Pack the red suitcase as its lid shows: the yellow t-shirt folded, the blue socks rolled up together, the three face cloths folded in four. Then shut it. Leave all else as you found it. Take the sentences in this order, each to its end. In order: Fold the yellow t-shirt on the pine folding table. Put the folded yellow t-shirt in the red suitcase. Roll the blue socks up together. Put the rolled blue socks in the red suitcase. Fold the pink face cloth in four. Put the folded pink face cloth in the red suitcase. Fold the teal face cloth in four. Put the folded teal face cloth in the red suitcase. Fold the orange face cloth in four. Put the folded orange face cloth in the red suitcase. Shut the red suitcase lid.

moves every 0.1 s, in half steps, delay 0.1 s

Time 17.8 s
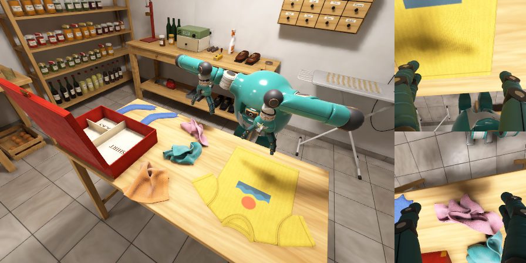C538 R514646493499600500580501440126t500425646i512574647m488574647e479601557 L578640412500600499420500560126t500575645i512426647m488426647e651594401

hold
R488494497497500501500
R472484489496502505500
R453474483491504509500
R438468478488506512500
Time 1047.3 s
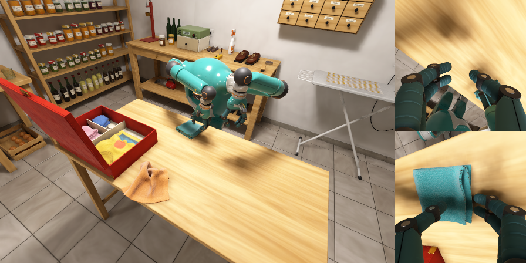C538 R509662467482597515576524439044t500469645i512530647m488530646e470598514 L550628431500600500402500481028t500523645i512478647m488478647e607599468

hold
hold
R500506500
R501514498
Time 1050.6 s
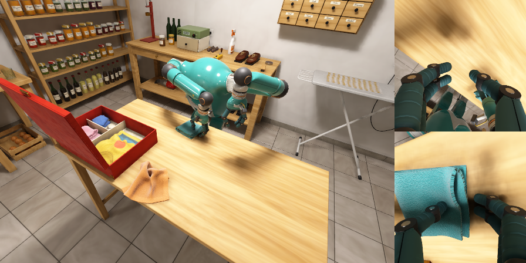C538 R509672467486598511576517438044t500469646i512530647m488530646e465602513 L550628431500600500402500481028t500523645i512478647m488478647e607598469

hold
Rt500505500i500495500m500496500
R496502503504500502500
R496502503505500504500t500505500i500495500m500496500
R496502503505500504500t500505500i500495500m500496500
R496502503504500506500t500505500i500495500m500496500
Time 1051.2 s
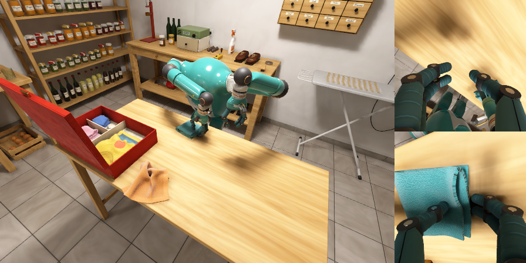C538 R508672468485598513576520438036t500473646i512526646m488527646e466602513 L550628431500600500402500481028t500523645i512478647m488478647e607598469

R496502503504500506500t500505500i500495500m500496500
R496502503504500506500t500506500i500495500m500496500
R496502503505500504500t500506500i500495500m500496500
R496502505506500505500t500506500i500495500m500496501
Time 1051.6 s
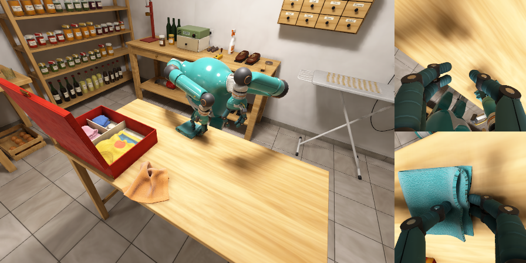C538 R508672469480597516575525438027t500478646i512520647m488523646e468603513 L550628431500600500402500481028t500523645i512478647m488478647e607598469

R496502505506500507500t500507499i500494499m500496500
R496500503504500506500t500507500i500494500m500495500
R496500503505500504500t500502499i500494499m500494499
R496502505505500504500i500494499m500493499
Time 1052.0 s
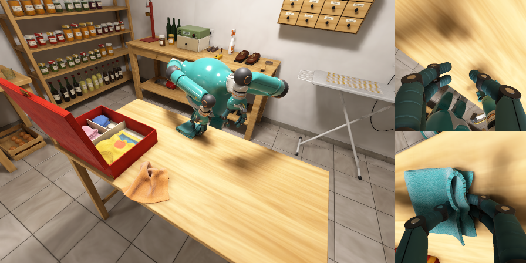C538 R507672469476595519573531439019t500483646i512516647m488520647e471604512 L550628431500600500402500481028t500523645i512478647m488478647e607598469

R496502505506500507500t500500499i500494499m500493499
Ri500494500
R497502501t500501500i500495500m500493500
Ri500494500
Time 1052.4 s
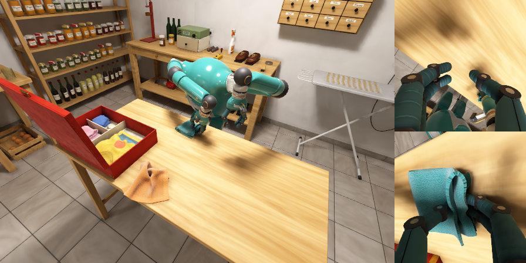C538 R506672470473594523572535440016t500481646i512512647m488516647e473605512 L550628431500600500402500481028t500523645i512478647m488478647e607598469

Ri500493499m500493499
R500502500i500492499m500492499
Ri500492499m500493499
Ri500492498m500493499
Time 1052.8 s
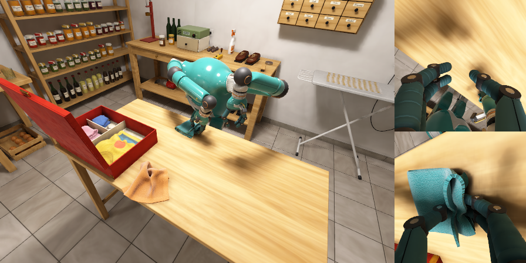C538 R505672470473594523572535440011t500480646i512507648m488510648e473605512 L550628431500600500402500481028t500523645i512478647m488478647e607598469

Ri500493498m500493499
Rm500493499
Rt500504499i500495498m500497499
Rt500510497i500491496m500494497
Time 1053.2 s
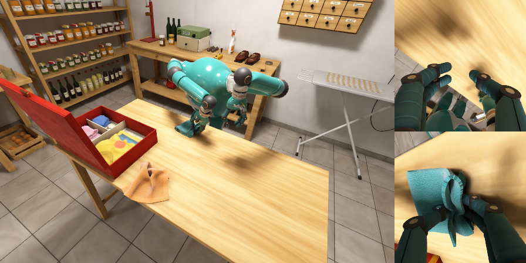C538 R506672470473594523572535440009t500479647i512505648m488506648e473605512 L550628431500600500402500481028t500523645i512478647m488478647e607598469

Rt500515494i500487494m500489494
Rt500519492i500484492m500487493
Rt500518493
R500502500
Ri500486493
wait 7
R496492503499500497500
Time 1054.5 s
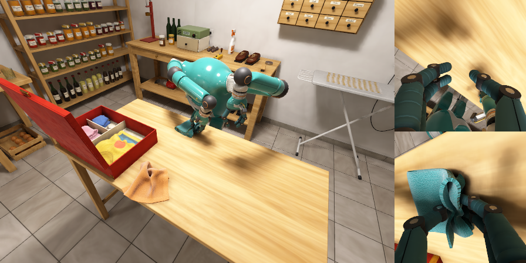C538 R505672470473594523572535440005t500481646i512503647m488504646e473605512 L550628431500600500402500481028t500523645i512478647m488478647e607598469

R492480507497498496500
R486466511494498493500
R482460514493500492500
R480456515493500492500
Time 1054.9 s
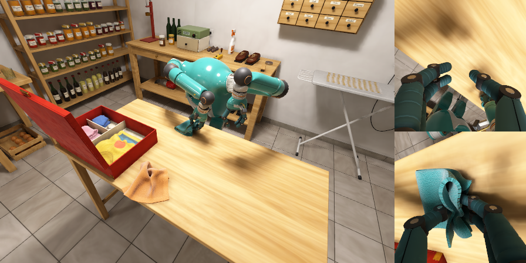C538 R503667472476595520574531440005t500482646i512503647m488504646e467601513 L550628431500600500402500481028t500523645i512478647m488478647e607598469

R482456516493500490500
R482458516493500490500
R482458516495500491500e458464520
R479460517494500493500
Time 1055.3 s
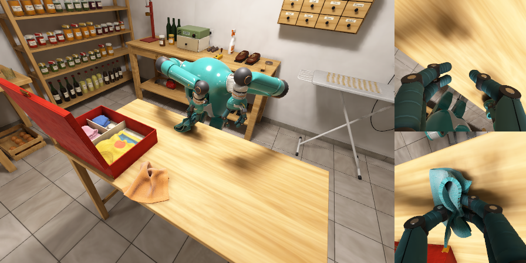C538 R500658475482597514576523439005t500482646i512503648m488504646e456594516 L550628431500600500402500481028t500523645i512478647m488478647e607598469

R477460516494498493500
R477462516495496491500
R477460516495496491500
R475460517494498493500
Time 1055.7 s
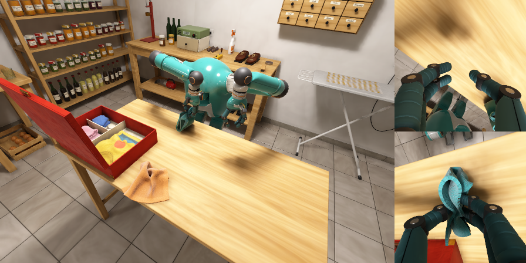C538 R494649479489599509578515440004t500482645i512503648m488504646e444586522 L550628431500600500402500481028t500523645i512478647m488478647e607598469

R475462515494496493500
R475462515496496494500e465478528
R476460513496496494500
R475460511498494495500
